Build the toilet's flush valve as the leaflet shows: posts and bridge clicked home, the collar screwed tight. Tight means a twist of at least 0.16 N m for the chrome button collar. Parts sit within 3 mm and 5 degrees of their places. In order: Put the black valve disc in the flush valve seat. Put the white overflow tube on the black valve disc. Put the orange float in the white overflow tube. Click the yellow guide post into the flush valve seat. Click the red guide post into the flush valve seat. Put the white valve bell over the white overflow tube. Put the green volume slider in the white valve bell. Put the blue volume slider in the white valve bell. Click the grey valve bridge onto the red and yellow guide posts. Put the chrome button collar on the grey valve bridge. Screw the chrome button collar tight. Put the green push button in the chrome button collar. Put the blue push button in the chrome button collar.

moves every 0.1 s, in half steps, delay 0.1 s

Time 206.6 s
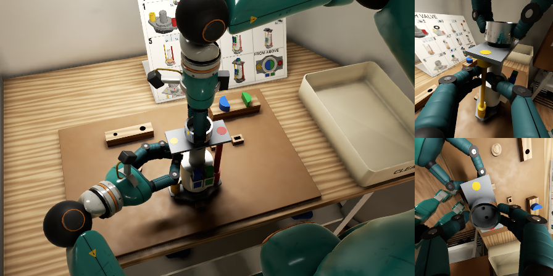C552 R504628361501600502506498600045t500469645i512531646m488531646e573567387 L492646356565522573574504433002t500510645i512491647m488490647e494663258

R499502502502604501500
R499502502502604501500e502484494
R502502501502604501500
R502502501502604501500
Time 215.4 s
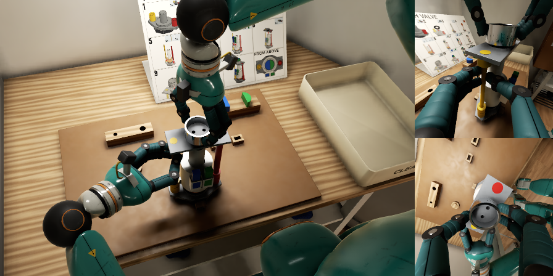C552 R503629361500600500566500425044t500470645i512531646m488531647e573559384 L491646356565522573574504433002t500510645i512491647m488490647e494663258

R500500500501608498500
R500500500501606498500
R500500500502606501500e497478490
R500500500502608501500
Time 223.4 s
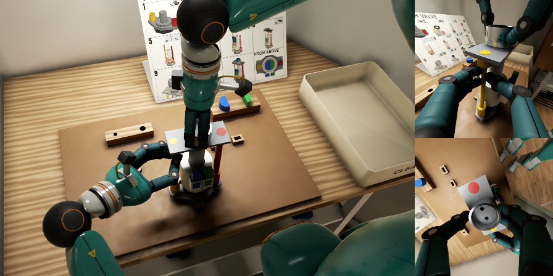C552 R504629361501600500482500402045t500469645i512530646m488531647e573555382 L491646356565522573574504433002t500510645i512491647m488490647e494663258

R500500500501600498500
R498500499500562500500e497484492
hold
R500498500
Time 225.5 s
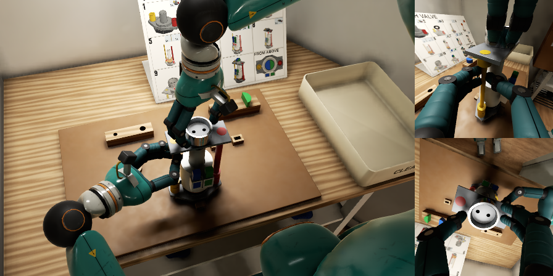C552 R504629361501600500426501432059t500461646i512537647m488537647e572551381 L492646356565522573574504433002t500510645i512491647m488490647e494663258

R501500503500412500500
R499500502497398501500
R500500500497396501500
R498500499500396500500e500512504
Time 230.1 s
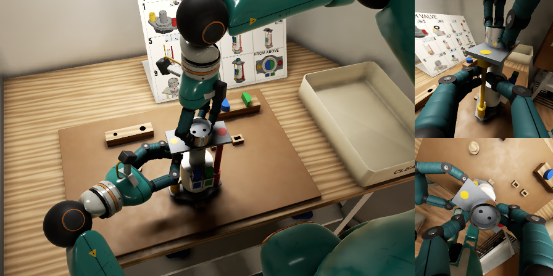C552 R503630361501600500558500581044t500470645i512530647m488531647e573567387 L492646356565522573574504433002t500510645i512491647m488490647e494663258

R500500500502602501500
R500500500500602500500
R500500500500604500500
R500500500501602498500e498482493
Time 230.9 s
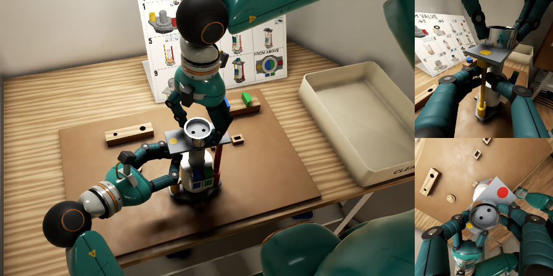C552 R503630361500600500582500443044t500470645i512530647m488531647e573561385 L491646356565522573574504433002t500510645i512491647m488490647e494663258

R501500498501602498500e497480492
R500500500501602498500
R500500500500600500500
R500500500502590501500
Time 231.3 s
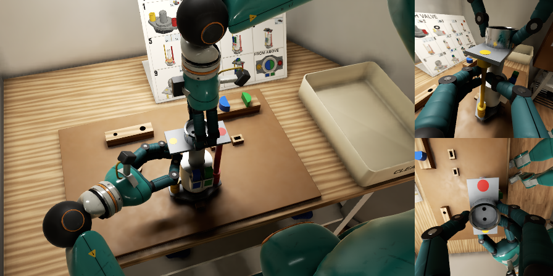C552 R504630361501600500519500402044t500469645i512530647m488531647e573557383 L491646356565522573574504433002t500510645i512491647m488490647e494663258

R500500500500578500500
R498500499500564500500
R500500500500550500500
R500500500500530500500
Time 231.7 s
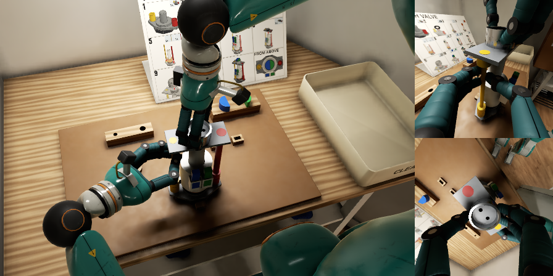C552 R504630361500600500461500408044t500469645i512530647m488531647e573555383 L491646357565522573574504433002t500510645i512491647m488490647e494663258

R499500502500512500500
hold
hold
hold
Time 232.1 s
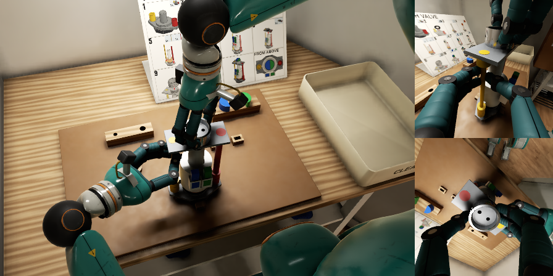C552 R504630361501600499450500413044t500469645i512528647m488531647e573554382 L491646357565522573574504433002t500509645i512491647m488490647e494663258

Rt500507499i500496499m500494499 Lt500482490i500518491m500519491
Rt500501500i500500501m500499500
Rt500498500i500502500m500501500
Rt500497500i500503500m500503500
Rt500497500i500503500m500504500
Rt500495500i500507500m500505500
Ri500507499m500503500
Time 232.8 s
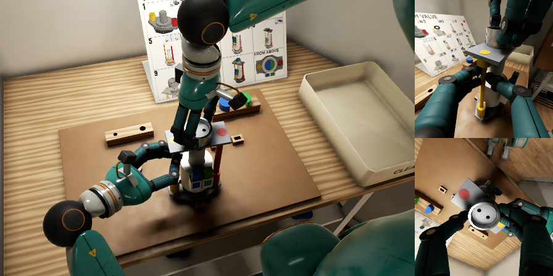C552 R504630361501600500449500414051t500465646i512532647m488535647e573554382 L492646357565522573574504433002t500510645i512491647m488490647e494663258

Rt500497500i500504499
Rt500499500
hold
R500488500
R500468500
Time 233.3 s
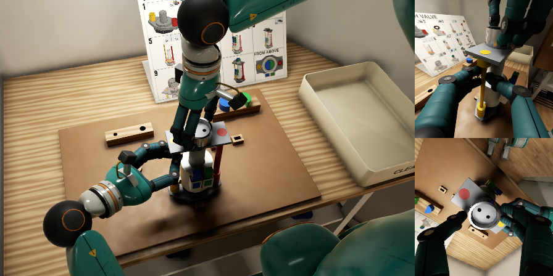C552 R504630361501600500449500414058t500462646i512537646m488537647e573554382 L492646356565522573574504433002t500510645i512491647m488490647e494663258

R501452503500494500500
R504450506500484500500e514478493
R510462519500470500500e520486499
R519482533500454500500
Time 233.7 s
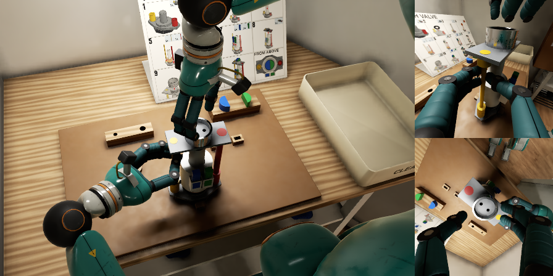C552 R504621362501600500454500411058t500462646i512537646m488537647e575551381 L492646356565522573574504433002t500510645i512491647m488490647e494663258

R525502545500446500500
R527508552500446500500
R527514552500446500500
R529518552500446500500
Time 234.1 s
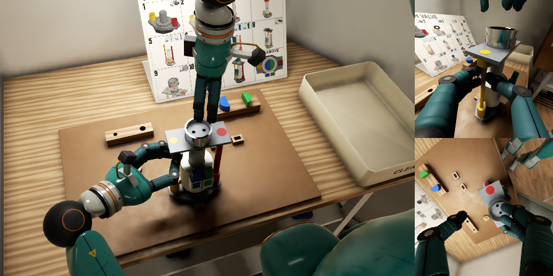C552 R509620371501600500490500401058t500462646i512537646m488537647e582553384 L492646356565522573574504433002t500510645i512491647m488490647e494663258

R530522555500446500500
R529526557500444500500
R529528557500444500500
R531530557500446500500e531518508
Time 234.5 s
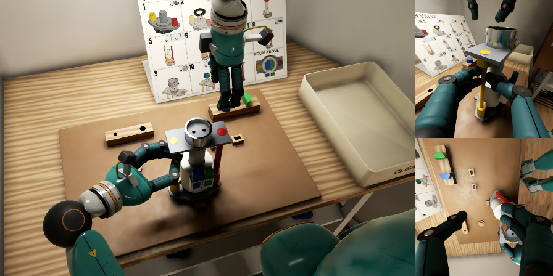C552 R515624383501600500531500405058t500462646i512537646m488537647e589559388 L492646356565522573574504433002t500510645i512491647m488490647e494663258

R532532556500446500500e530516505
R532532556499444502500
R530536555499444502500
R529538557500446500500
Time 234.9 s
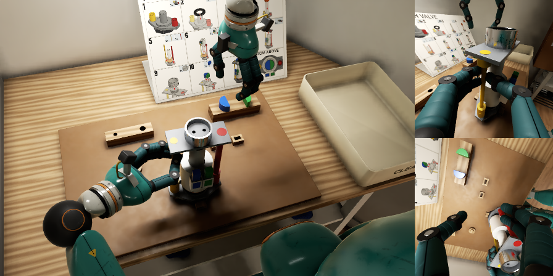C552 R522631395501600500567499426058t500462646i512537646m488537647e596563389 L492646356565522573574504433002t500510645i512491647m488490647e494662258

R529540557500444500500
R529540557502444501500
R530542555502446501500
R529544552500446500500
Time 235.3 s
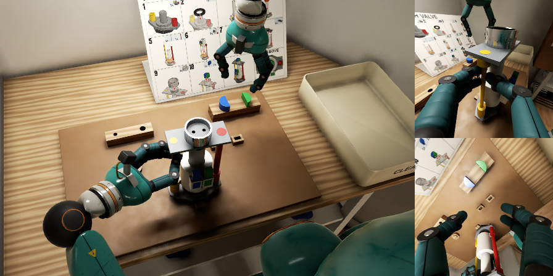C552 R529640408501600500592499460058t500462646i512537646m488537647e600569391 L491646356565522573574504433002t500510645i512491647m488490646e494663258

R529550552500444500500
R527554552499444502500
R525560546499446502500e500524504
R521566540502448501500
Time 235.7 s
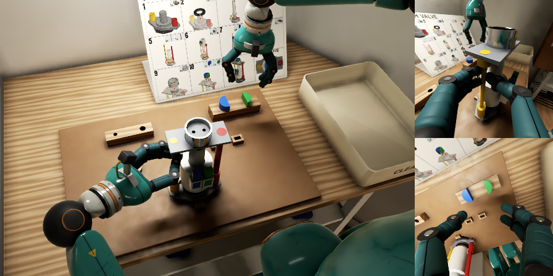C552 R536651420501600499600499500058t500462646i512537646m488537647e602575392 L492646356565522573574504433002t500510645i512491647m488490646e494663258

R513562527502460501500
R506552513502476501500
R503534503500488500500
R501514498500496500500
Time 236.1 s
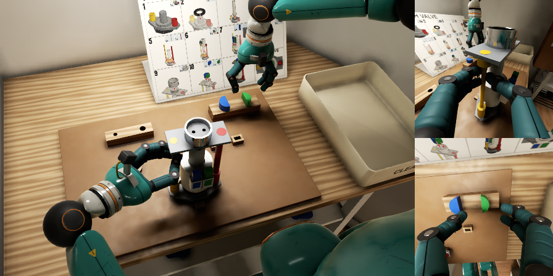C552 R539664426501600500595499530058t500462646i512537646m488537647e601581393 L492646356565522573574504433002t500510645i512491647m488490646e494663258

R500502500
hold
hold
R500506500t500505500i500495500m500495500
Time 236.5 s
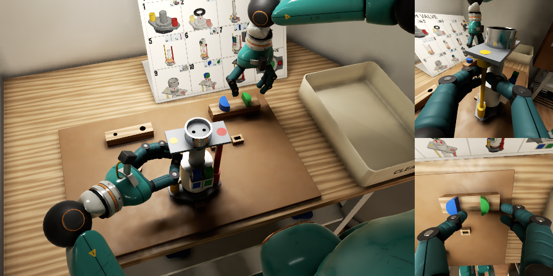C552 R539666426501600500595499531058t500462646i512537646m488537647e601582393 L492646356565522573574504433002t500510645i512491647m488490646e494663258

R499512502
R501516503t500505500m500495500
R501516503499502502500t500505500i500495500m500495500
R501516503t500505500m500495500
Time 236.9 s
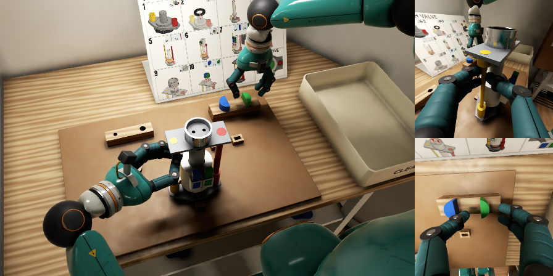C552 R539669426501600500595499531049t500467646i512533646m488532647e600583393 L492646356565522573574504433002t500510645i512491647m488490646e494663258

R501514503t500505500i500495500m500495500
R499516502t500505500i500496500m500495500
R500514500t500505500i500496500m500495500
R500510500t500505500i500496500m500495500
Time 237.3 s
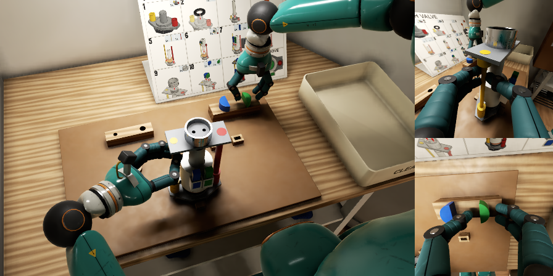C552 R539673427500600500595500531037t500473646i512527646m488526647e600585393 L492646356565522573574504433002t500510645i512491647m488490646e494663258

Rt500505500i500496500m500495500
R500500500t500505500i500496500m500495500
Rt500505500i500496500m500495500
Rt500505500i500496500m500495500
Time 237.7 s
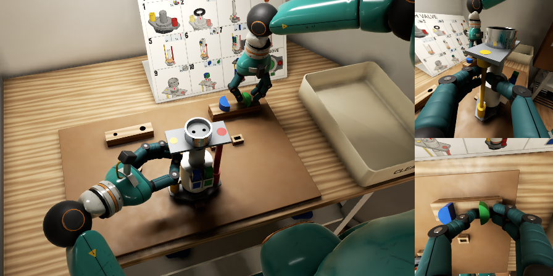C552 R539673427500600500595500531026t500479646i512523646m488521647e599586393 L492646356565522573574504433002t500510645i512491647m488490646e494663258

Rt500505500i500496500m500495500
Rt500505500i500496500m500495500
Rt500505500i500496500m500495500
Rt500505500i500496500m500495500
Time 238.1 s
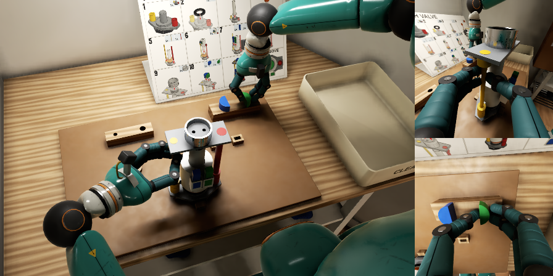C552 R539673427500600500595500531016t500484646i512518646m488515647e599586393 L492646356565522573574504433002t500510645i512491647m488490646e494663258

Rt500500499i500496501m500499500
Rt500499499i500496500m500500499
Ri500495500
Ri500497500
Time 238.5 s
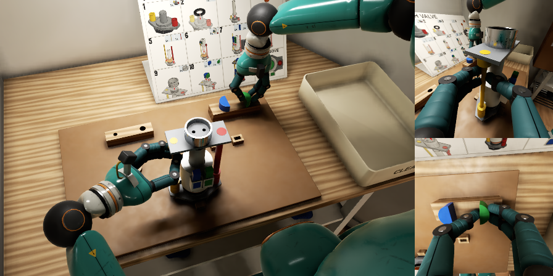C552 R539673427500600500595500531014t500484645i512515647m488515647e599586393 L492646356565522573574504433002t500510645i512491647m488490646e494663258

Rt500505499i500498499m500495499
R500496500t500508497i500497498m500494498
R500480500t500506498i500498499m500495499
R500462500t500506498i500496499m500495499
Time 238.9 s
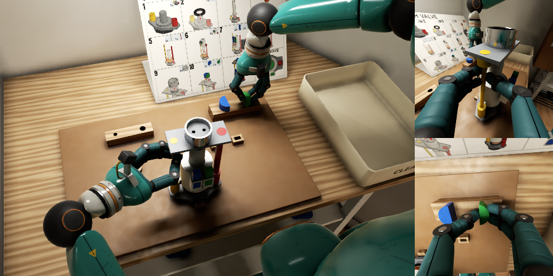C552 R539672427500600500595500531012t500485645i512514646m488514646e599586393 L492646356565522573574504433002t500510645i512491647m488490646e494663258

R499450497t500507498i500495498m500494498
R498442493
R488434476
R478426457t500507497
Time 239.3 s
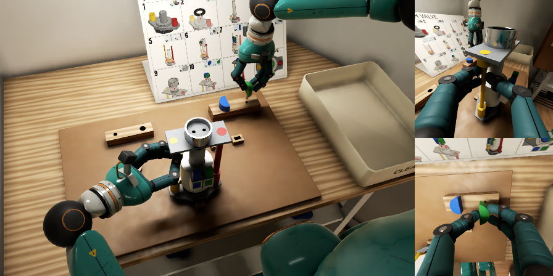C552 R539661426500600500595500530011t500486645i512513646m488514647e602581393 L492646356565522573574504433002t500510645i512491647m488490646e494663258

R471424443500500500500
R468426435
R467430431e492460493
R464434428
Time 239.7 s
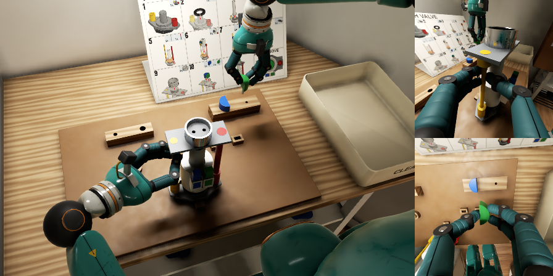C552 R532644413499600500595500530011t500486645i512514646m488514647e603573392 L492646356565522573574504433002t500510645i512491647m488490646e494663258

R463434425
R463438425
R461438424
R462440422
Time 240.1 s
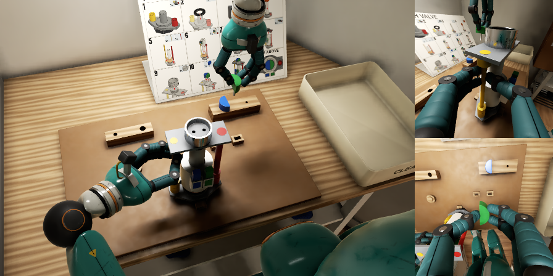C552 R524630396499600500595501530011t500486645i512514646m488514647e599566390 L492646356565522573574504433002t500510645i512491647m488490646e494663258

R462442422500502500500
R460444422
R459446419e453466483 Lt500482491i500519490
R459454419e450466480
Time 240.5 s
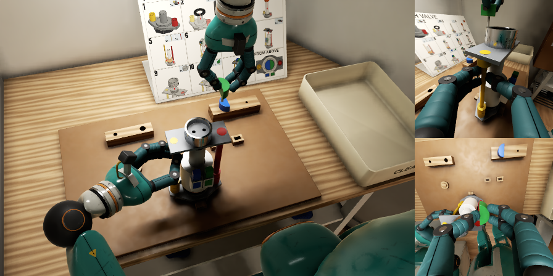C552 R515617379499600501596501530011t500486645i512514646m488514647e591560388 L492646356565522573574504433002t500510645i512491647m488490646e494663258

R462470422e449476482
R466488433e454486486
R479512460
R493526484m500493498
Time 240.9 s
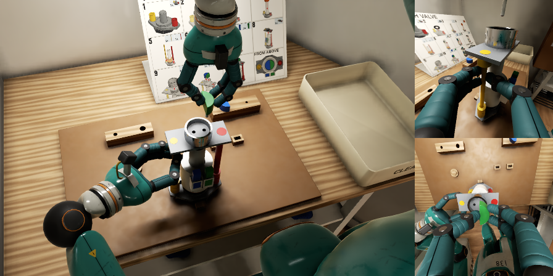C552 R507612363499600501596500530011t500486645i512514646m488514647e580554384 L492646356565522573574504433002t500510645i512491647m488490646e494663258

R501520498
hold
hold
hold
R497504501500498500500
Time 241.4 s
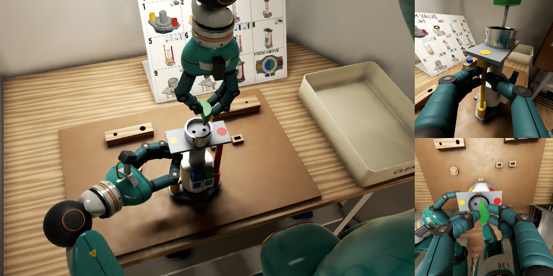C552 R506615362499600500596501530011t500486645i512514646m488514647e578555384 L492646356565522573574504433002t500510645i512491647m488490646e494663258

R498508499499496497500
R498510499
R498510499499498497500
R500512500
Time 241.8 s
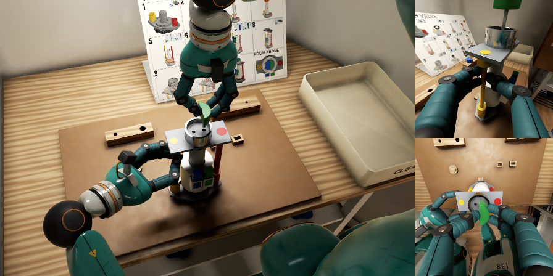C552 R506617362500600500595500531011t500486645i512514646m488514647e577556384 L492646356565522573574504433002t500510645i512491647m488490646e494663258

R500516500
R500524500
R500530500
R500526500
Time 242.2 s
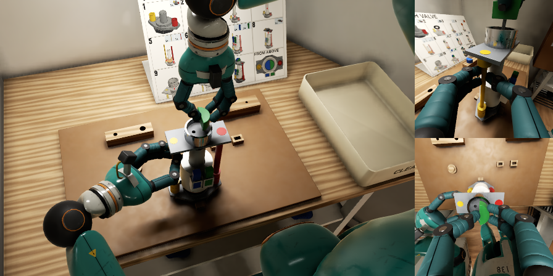C552 R506621362501600499595499532011t500486645i512514646m488514647e576558385 L492646356565522573574504433002t500510645i512491647m488490646e494663258

R500518500
R501510498i500496499m500492497
hold
R500500500
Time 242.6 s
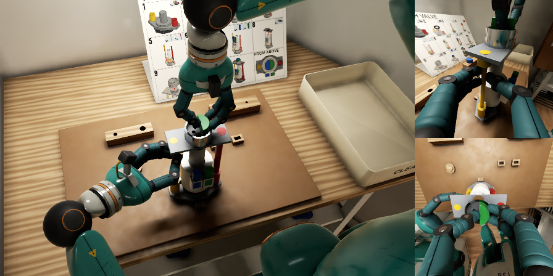C552 R506625362501600499595499532011t500486645i512514646m488514647e576560386 L492646356565522573574504433002t500510645i512491647m488490646e494663258

hold
Rt500505498i500497499m500494498
Rt500502499i500499499m500498499
Rt500499500i500501500m500501500
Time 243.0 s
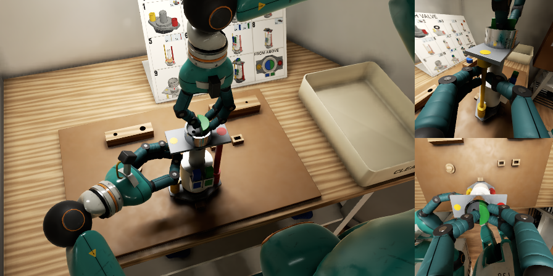C552 R506625362501600499595499532011t500485645i512514647m488514647e576560386 L492646356565522573574504433002t500510645i512491647m488490646e494663258

Rt500498500i500502500m500502500
Rt500497500i500504500m500503500
Rt500496500i500505500m500504500
Rt500488500i500512500m500512500
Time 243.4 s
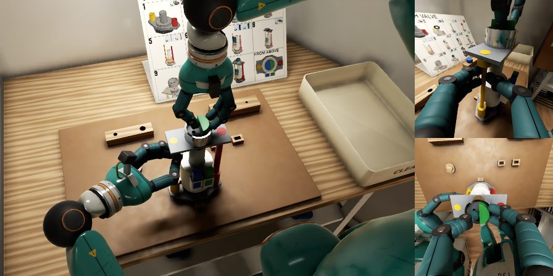C552 R506625362501600499595499532017t500483645i512516646m488516647e576560386 L492646356565522573574504433002t500510645i512491647m488490646e494663258

Rt500489500i500511500m500512500
hold
hold
Rm500501500
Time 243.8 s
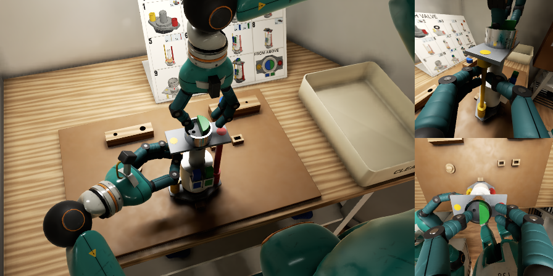C552 R506625362501600499595499532039t500472645i512527647m488528647e576560386 L492646356565522573574504433002t500510645i512491647m488490646e494663258

Rt500499500
R500498500
R500480500
R499462502
R502452512
R507456526
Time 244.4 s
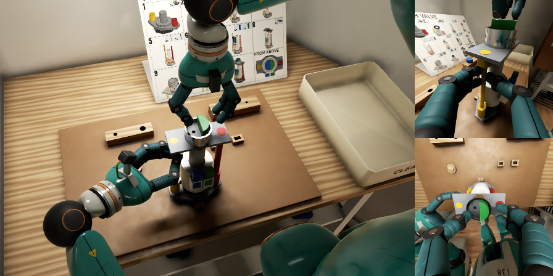C552 R506621362501600499595499532041t500471645i512528647m488528647e576558385 L492646356565522573574504433002t500510645i512491647m488490646e494663258

R513488553
R519524576e534512511
R524546587501500503500e537522515
R523550582501500503500
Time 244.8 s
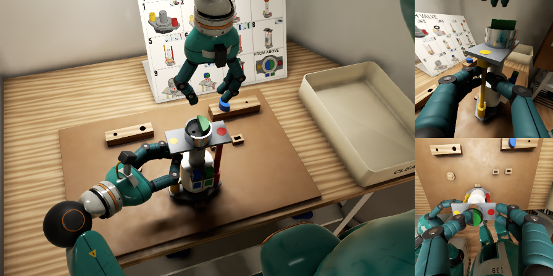C552 R509618373501600499595499532041t500471645i512528647m488528647e582558386 L492646356565522573574504433002t500510645i512491647m488490646e494663258

R522558580
R520558579
R521562577
R522564575501500503500
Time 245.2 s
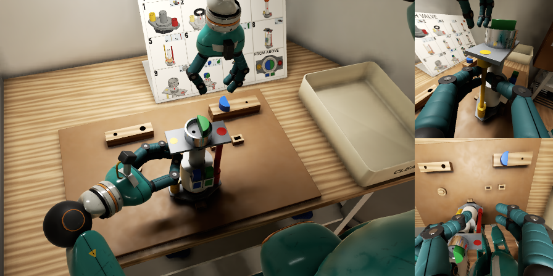C552 R514630391500600499595500532041t500471645i512528647m488528647e588565390 L492646356565522573574504433002t500510645i512492647m488490646e494663258

R521564573
R519566570
R518570568502502501500
R517572565
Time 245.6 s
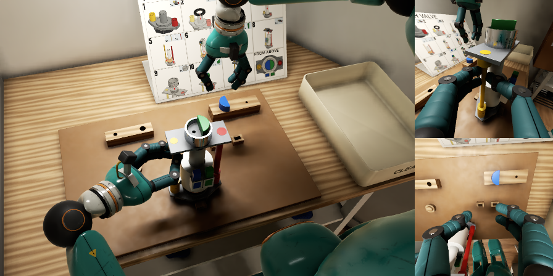C552 R518644408500600499595501532041t500471645i512528647m488528647e590573392 L492646356565522573574504433002t500510645i512492647m488490646e494663258

R515572555501500503500
R512570546
R507558526e490524503
R503542510
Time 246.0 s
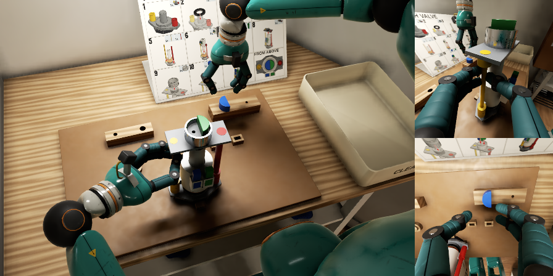C552 R522660420499600500595501531041t500471645i512528647m488528647e589583393 L492646356565522573574504433002t500510645i512492647m488490646e494663258

R499520502
R500506500
hold
R501500498
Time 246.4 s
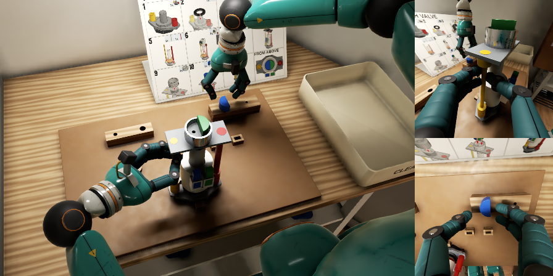C552 R522666422499600500595501532041t500471645i512528647m488528647e588585393 L492646356565522573574504433002t500510645i512492647m488490646e494663258

R501502498t500504500i500496500m500495500
R502514501t500505500i500495500m500494500
R503526499m500494500
R501532498t500505500i500495500m500494500
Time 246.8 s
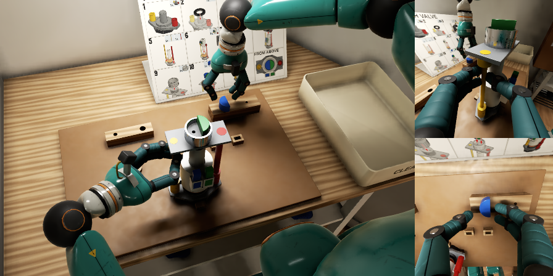C552 R522667421499600500595501532035t500473645i512526646m488525647e588585393 L492646356565522573574504433002t500510645i512492647m488490646e494663258

R500528500501498498500t500505500i500495500m500494500
R502516501i500495500m500494500
R502506501500500500500t500505500i500495500m500494499
Rt500505500i500495500m500494499
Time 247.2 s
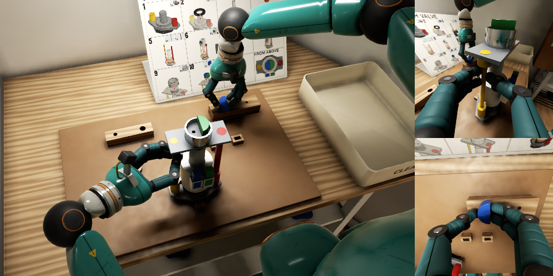C552 R523673421500600500595500532023t500479645i512520646m488518647e587588393 L492646356565522573574504433002t500510645i512492647m488490646e494663258

Rt500499500i500495500m500499500
Rt500502499i500498499m500498499
Rt500507497i500496498m500494498
Rt500512496i500494497m500492497
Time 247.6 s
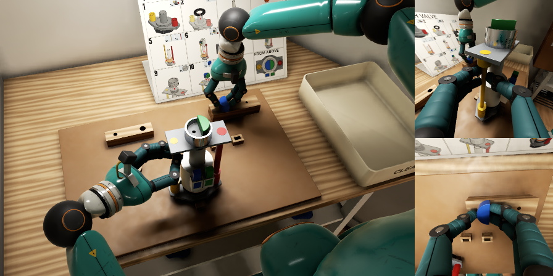C552 R523673421499600500595501532021t500479646i512517647m488516647e587588393 L492646356565522573574504433002t500510645i512492647m488490646e494663258

Ri500493497m500492497
R498496499
R500480500m500491497
R500462500
